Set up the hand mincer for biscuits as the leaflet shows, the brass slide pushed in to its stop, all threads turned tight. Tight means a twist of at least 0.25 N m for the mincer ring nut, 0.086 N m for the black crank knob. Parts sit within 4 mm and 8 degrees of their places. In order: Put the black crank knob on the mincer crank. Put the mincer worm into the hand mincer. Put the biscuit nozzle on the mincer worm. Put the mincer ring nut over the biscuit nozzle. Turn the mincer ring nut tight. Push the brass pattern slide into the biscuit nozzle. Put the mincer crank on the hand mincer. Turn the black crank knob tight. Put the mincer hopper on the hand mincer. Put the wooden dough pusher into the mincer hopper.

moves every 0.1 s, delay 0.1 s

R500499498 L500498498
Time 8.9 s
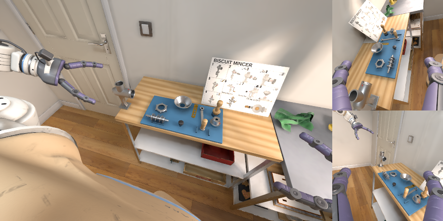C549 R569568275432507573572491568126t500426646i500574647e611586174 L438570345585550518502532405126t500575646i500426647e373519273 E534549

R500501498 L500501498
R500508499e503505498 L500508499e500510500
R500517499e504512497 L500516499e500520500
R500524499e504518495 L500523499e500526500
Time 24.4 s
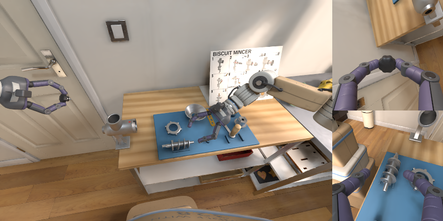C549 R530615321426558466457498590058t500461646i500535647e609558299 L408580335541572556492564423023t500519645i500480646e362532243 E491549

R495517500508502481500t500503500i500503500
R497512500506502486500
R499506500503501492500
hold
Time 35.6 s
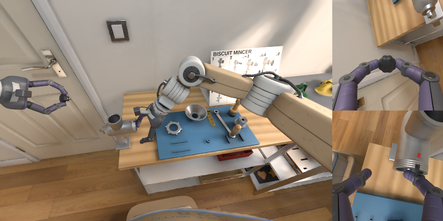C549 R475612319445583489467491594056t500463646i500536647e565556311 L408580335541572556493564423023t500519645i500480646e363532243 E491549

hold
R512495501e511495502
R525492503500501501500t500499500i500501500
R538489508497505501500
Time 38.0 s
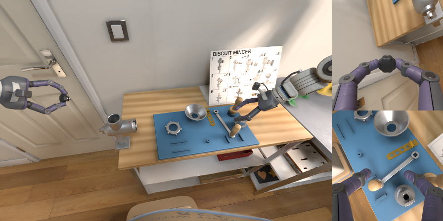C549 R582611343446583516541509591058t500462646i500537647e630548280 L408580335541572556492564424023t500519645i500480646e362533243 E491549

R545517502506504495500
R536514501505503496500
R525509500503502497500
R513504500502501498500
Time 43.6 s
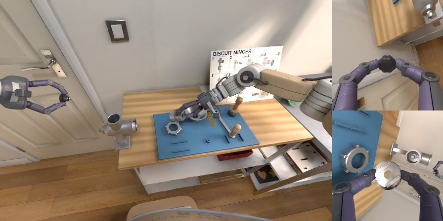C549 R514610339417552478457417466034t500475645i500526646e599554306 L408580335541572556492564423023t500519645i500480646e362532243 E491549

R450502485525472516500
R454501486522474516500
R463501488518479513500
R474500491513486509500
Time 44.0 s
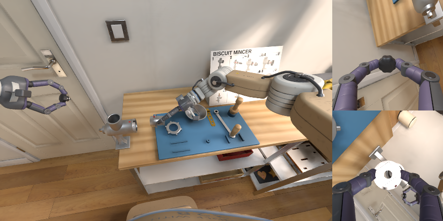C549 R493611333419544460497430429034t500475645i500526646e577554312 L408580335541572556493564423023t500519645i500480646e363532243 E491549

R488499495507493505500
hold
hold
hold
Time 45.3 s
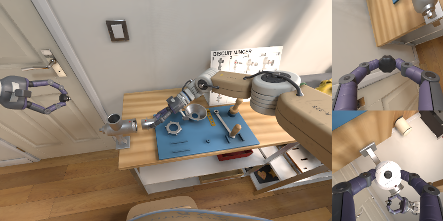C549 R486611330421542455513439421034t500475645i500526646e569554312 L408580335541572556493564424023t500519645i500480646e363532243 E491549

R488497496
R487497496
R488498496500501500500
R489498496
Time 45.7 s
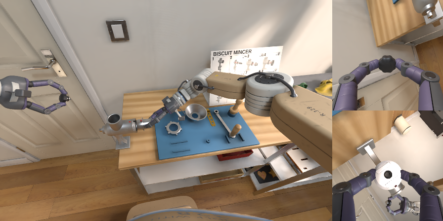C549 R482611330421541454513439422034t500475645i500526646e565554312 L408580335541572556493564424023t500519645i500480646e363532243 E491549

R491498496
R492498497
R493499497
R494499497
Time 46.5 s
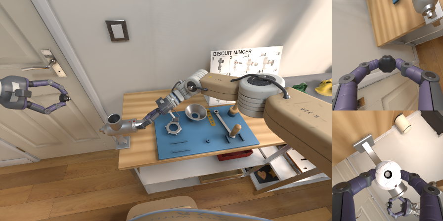C549 R475611328421541455513439422034t500475645i500526646e560555311 L408580335541572556492564424023t500519645i500480646e363532243 E491549

hold
R501498498
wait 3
Rt500516495i500476492
Rt500503499i500496499
Rt500498500i500502500
Rt500496500i500503500
Rt500494500i500505500
Rt500494500i500505500
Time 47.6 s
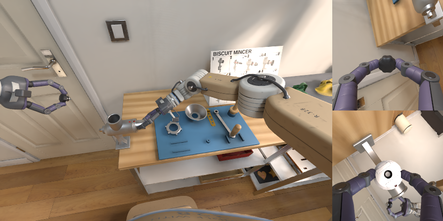C549 R475611328421541455513439422040t500472645i500529646e560555311 L408580335541572556493564424023t500519645i500480646e363532243 E491549

Ri500503500
hold
R506498499t500495500i500505500
R515496502
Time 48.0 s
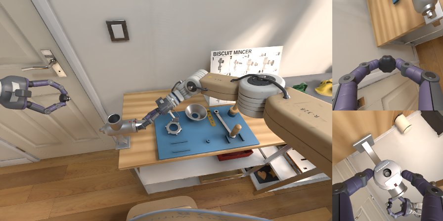C549 R475611328421541455513439422049t500467645i500533646e560555311 L408580335541572556493564424023t500519645i500480646e363532243 E491549

R525497506501501499500t500491500i500510500
R533504509503502494500t500483500i500517500
R537512511505503488500
R535516511508502481500t500490500
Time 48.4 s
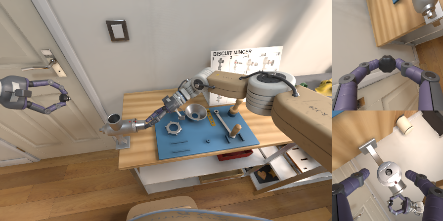C549 R482611331421543456511439421063t500459646i500540646e567554312 L408580335541572556493564424023t500519645i500480646e363532243 E491549

R530517509510501477500
R526514508512500475500i500502500
R522511506513499475500
R519507505513498475500
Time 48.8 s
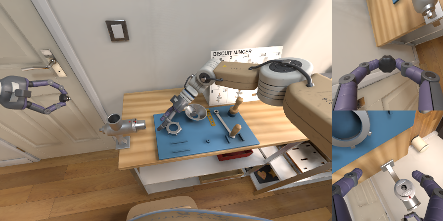C549 R497619336438570466491451413089t500446646i500552646e570545313 L408580335541572556493564424023t500519645i500480646e363532243 E491549

R516505504513497476500
R514503503514497476500
R513502503515496476500
R512500502514496477500
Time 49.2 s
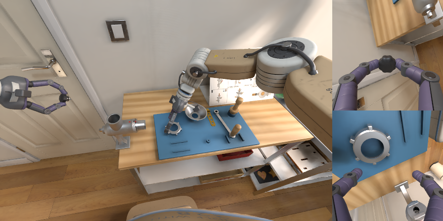C549 R504623339467592480481473406089t500446646i500553647e563536314 L408580335541572556493564423023t500519645i500480646e363532243 E491549

R510499501513496480500
R507499501511497484500
R505499500507498489500
hold
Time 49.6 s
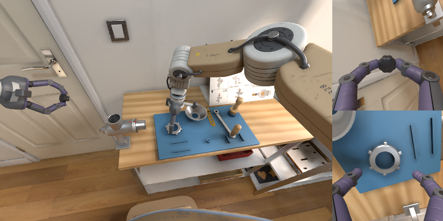C549 R509623341495600497482496402090t500446646i500553647e552530312 L408580335541572556493564424023t500519645i500480646e363532243 E491549

hold
hold
R502508498
R502516498
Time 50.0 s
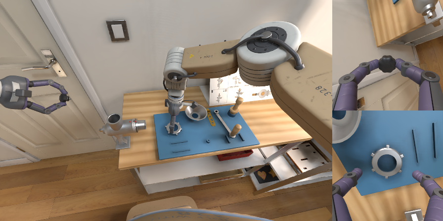C549 R509624341500600500482500402090t500446646i500553647e550530311 L408580335541572556493564424023t500519645i500480646e363532243 E491549

R502522499501500500500
R502522499t500506500i500495500
R502520499
R502515498i500495500
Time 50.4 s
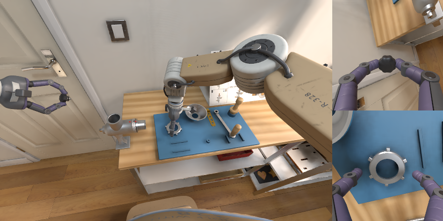C549 R510631341500600500482500402089t500446646i500553647e548535311 L408580335541572556493564424023t500519645i500480646e363532243 E491549

R501508499i500495500
Ri500495500
Rt500501500i500495500
Rt500503500i500495500
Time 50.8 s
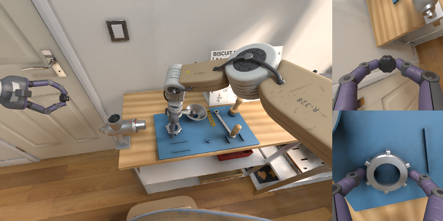C549 R510637341500600500482500402077t500452646i500546646e547539310 L408580335541572556493564424023t500519645i500480646e363532243 E491549

Rt500504500i500495500
Rt500504500i500495500
Rt500505500i500499500
Rt500501500i500498500
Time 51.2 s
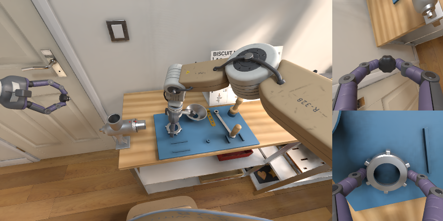C549 R510636341500600500482500402068t500456646i500542647e547539310 L408580335541572556493564424023t500519645i500480646e363532243 E491549

Rt500511499i500483498
Rt500521497i500468493
Rt500528494i500459487
R502497498
R502487498t500530493i500459486
R501475499i500459487
R501471499
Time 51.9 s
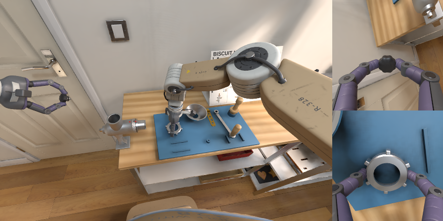C549 R510635341500600501482500402064t500458646i500539646e548537311 L408580335541572556493564423023t500519645i500480646e363532243 E491549

R501474498
R502484498
R502493498
hold
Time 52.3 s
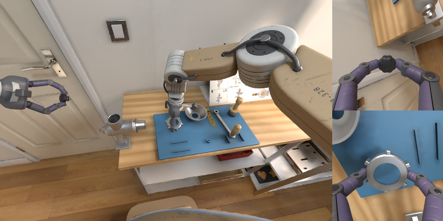C549 R510625341500600501482501402064t500458646i500539646e550531311 L408580335541572556493564424023t500519645i500480646e363532243 E491549

hold
R498498498499497506500
R494498498499493512500
R492497498499488519500
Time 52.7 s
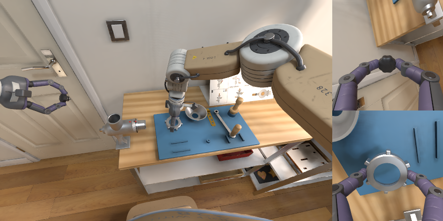C549 R509625341495600500485499401064t500458646i500539646e552531312 L408580335541572556493564424023t500519645i500480646e363532243 E491549

R489496498500485523500
R488496498500484526500
R487496497501484527500
R487496497503484527500e534517499
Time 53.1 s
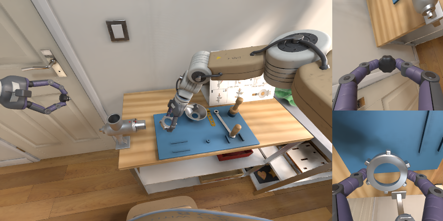C549 R503624340468595496504497400064t500458646i500539646e567533314 L408580335541572556492564424023t500519645i500480646e363532243 E491549

R487496496505484527500
R488495495507485527500
R489495495508485528500
R490495495510486528500
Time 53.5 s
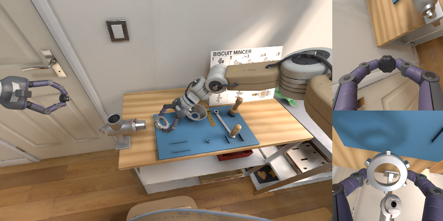C549 R496622339434574490527511404064t500458646i500539646e581541313 L408580335541572556493564424023t500519645i500480646e363532243 E491549

R490495494512486528500
R490493492514488528500
R492493492516489528500
R493492491519490528500
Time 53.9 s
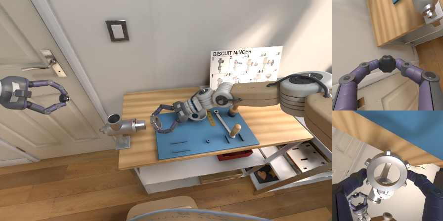C549 R491619336412546486535540415064t500458645i500539646e587553310 L408580335541572556493564423023t500519645i500480646e363532243 E491549

R494491489521492528500
R496489487522494527500
R498488486523496525500
R499489489521498520500
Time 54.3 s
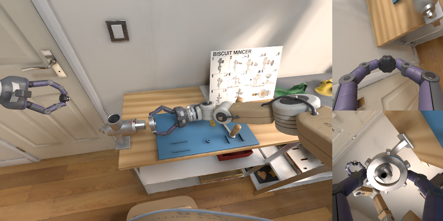C549 R488616333403519484524570433064t500458645i500539646e588567305 L408580335541572556493564423023t500519645i500480646e363532243 E491549

R500492491516500514500
R501494494508500508500
hold
R501498499500500501500
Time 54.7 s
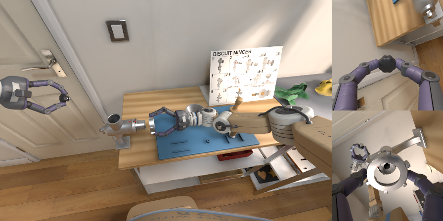C549 R488612330401501485508587452064t500458645i500539646e588574301 L408580335541572556493564424023t500519645i500480646e363532243 E491549

hold
R499499499
R492499497
R484498496501500501500
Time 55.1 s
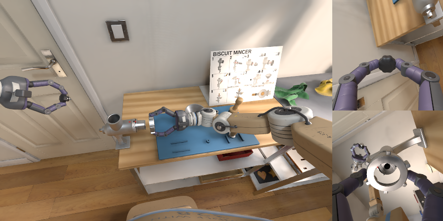C549 R487612330401500485508587452064t500458645i500539646e587574301 L408580335541572556493564424023t500519645i500480646e363532243 E491549

R482498496
R484498496
R488497497
R490496497
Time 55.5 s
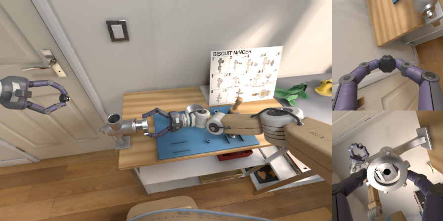C549 R480612328401500485507588452064t500458645i500539646e583575302 L408580335541572556493564423023t500519645i500480646e363532243 E491549

R491496497
R491497497
R492497497
R493498498
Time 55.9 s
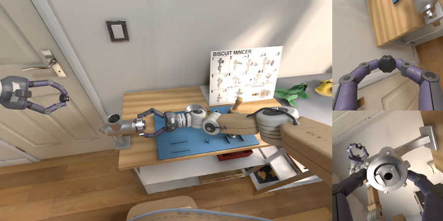C549 R476611328401500485507588452064t500458645i500539646e580575302 L408580335541572556493564424023t500519645i500480646e363532243 E491549

R494498498
R494499498
hold
hold
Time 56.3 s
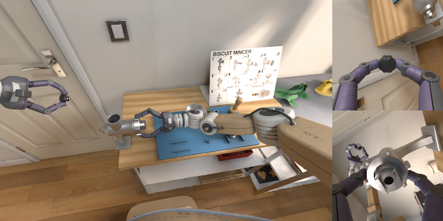C549 R473611327401500485507588452064t500459645i500539646e578576302 L408580335541572556492564424023t500519645i500480646e363532243 E491549

hold
R499498499479500497500
R499498499457500493500
R498498499446500492500
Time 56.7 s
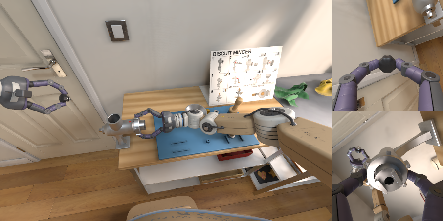C549 R473611327401500485510577437064t500459645i500539646e578576302 L408580335541572556492564424023t500519645i500480646e362533243 E491549

R498499498445500492500
R499499499444500492500
R499499499445500491500
R498499498445500491500
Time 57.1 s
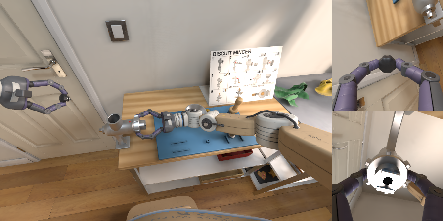C549 R473611328401500484515509402064t500459645i500539646e579578300 L408580335541572556492564423023t500519645i500480646e362533243 E491549

R499499498446500492500
R499499498445500492500
R498500498444500491500
R499500498445500491500
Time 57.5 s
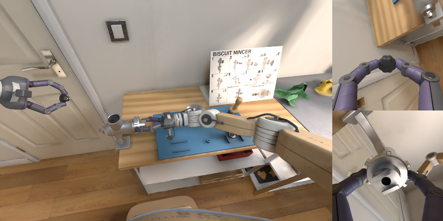C549 R473611328401499485512437423064t500459645i500539646e578581298 L408580335541572556492564423023t500519645i500480646e362532243 E491549

R499500498444500491500
R499500497445500492500
R499500497445500492500
R499500497445499491500
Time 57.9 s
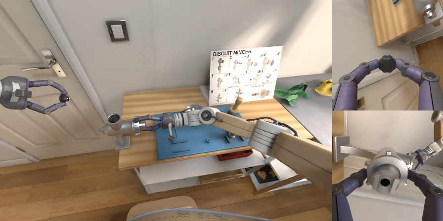C549 R473611328401499485502401489064t500459645i500539646e576584296 L408580335541572556492564423023t500519645i500480646e362532243 E491549

R499499497444499491500
R499499497445500492500
R499499497444500492500
R499499496444499492500
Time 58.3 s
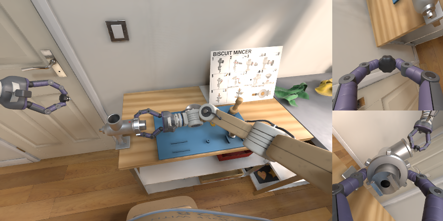C549 R473611328401499485491422562064t500459645i500539646e573585295 L408580335541572556493564423023t500519645i500480646e363532243 E491549

R499499497444499492500e489500501
R499499497444500492500
R499498496449500492500
R499498496467500495500
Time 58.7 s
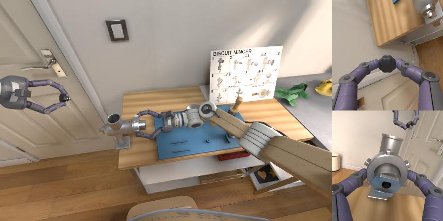C549 R473611328401499485486480597064t500459645i500539646e570586294 L408580335541572556493564423023t500519645i500480646e362532243 E491549

R499498497487500498500
R499498497497500500500
hold
hold
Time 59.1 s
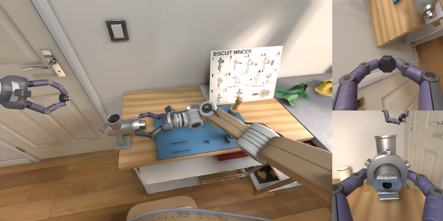C549 R472611328401500485486510598064t500459645i500540646e568587294 L408580335541572556492564424023t500519645i500480646e362532243 E491549

R501498498
hold
hold
hold
R501498498
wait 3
Rt500527495i500460488
Rt500513499i500480497
Rt500499500i500500501
Rt500498500i500502500
Rt500496500i500504500
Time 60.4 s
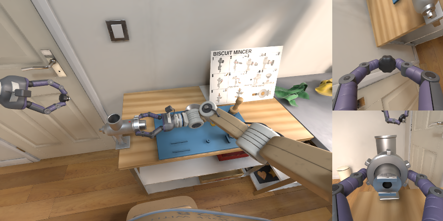C549 R473611328401500485485510598066t500458646i500541647e568587294 L408580335541572556493564424023t500519645i500480646e363532243 E491549

R501498499t500489500i500511499
Rt500489500i500512499
Rt500494500i500508500
Ri500502500
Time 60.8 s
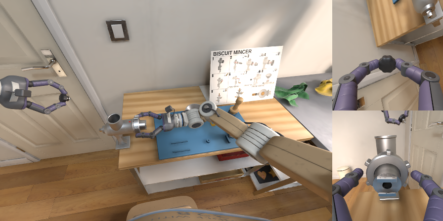C549 R473611328401499485485510598088t500447646i500552646e568586294 L408580335541572556493564424023t500519645i500480646e363532243 E491549

hold
hold
R508497500508500501500
R518496503522499503500
R526492507534499505500
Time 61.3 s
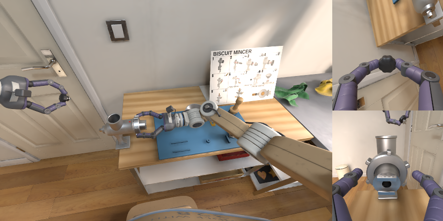C549 R475611328401500485485502599088t500447646i500552646e569586294 L408580335541572556493564424023t500519645i500480646e363532243 E491549

R528486512542499506500
R520478516544499507500
R508469520545500507500
R499470515535500506500
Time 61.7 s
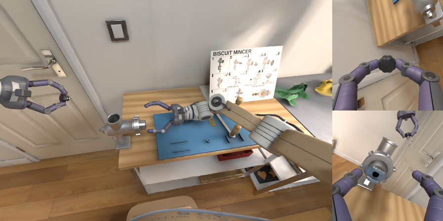C549 R483605334401500484487445583088t500447646i500552646e578582298 L408580335541572556492564424023t500519645i500480646e362532243 E491549

R495478506522500504500
R494489498510500502500
R494495495
R496498494
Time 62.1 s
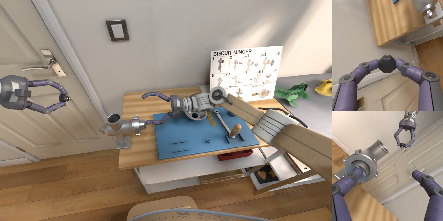C549 R481598337401500484490423564088t500447646i500552646e579578300 L408580335541572556493564424023t500519645i500480646e363532243 E491549

R498499496500500500500
R499498497t500500501
R501498498
R503501494510500502500
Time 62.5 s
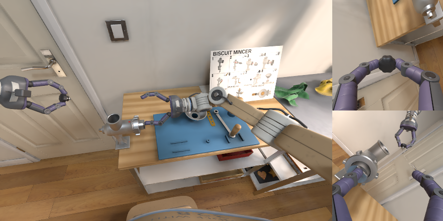C549 R481598336401501484489423563088t500447646i500552646e579578300 L408580335541572556492564423023t500519645i500480646e362532243 E491549

R506504487527500505500
R508507482541500507500
R509509481551500509500
R506510485554500509500
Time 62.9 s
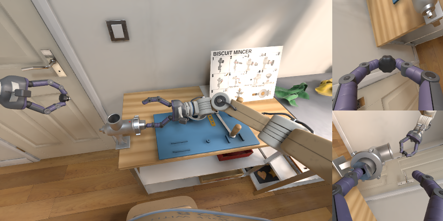C549 R483599332401501484494406534088t500447646i500552646e584581297 L408580335541572556493564424023t500519645i500480646e363532243 E491549

R502511492555500509500
R499511496557500509500
R498511498556500509500
R499511498556500509500
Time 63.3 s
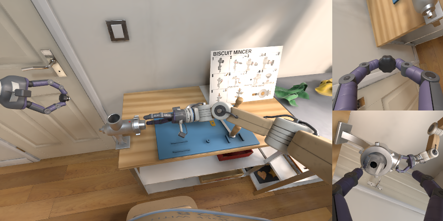C549 R483605329401501484508414449088t500447646i500552646e588581296 L408580335541572556493564423023t500519645i500480646e363532243 E491549

R499511498557500509500
R498509498557500509500
R496507498557501509500
R494504498556501509500
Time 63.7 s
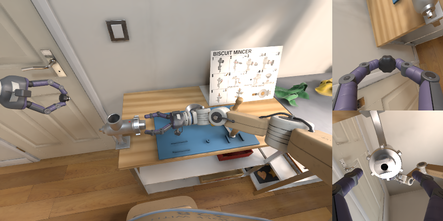C549 R482610328401500484515479403088t500447646i500552646e587579298 L408580335541572556493564424023t500519645i500480646e363532243 E491549

R493501498556500509500
R492499498556500509500
R492499498556500509500
R492499498557500509500
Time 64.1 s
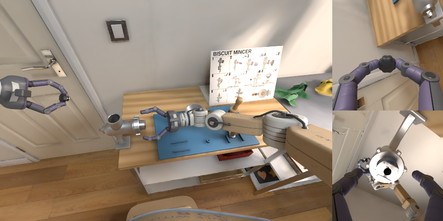C549 R479611328401500484513557418088t500447646i500552646e584578300 L408580335541572556493564424023t500519645i500480646e363532243 E491549

R492498499557500509500
R492499498557501509500
R492499498557500509500
R493499498552500509500
